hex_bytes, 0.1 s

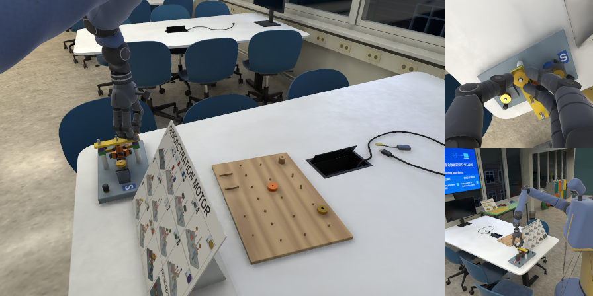R -301 504 847, 0 100 1, -21 1 -98, 17, tips 0 -20 176, 15 20 178, -15 19 176. Base. Camera 650, 0 56 83, 100 1 0

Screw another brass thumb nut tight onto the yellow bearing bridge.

7FC8077FC7FF7FF83AFC6800800800800800800800800800800800800
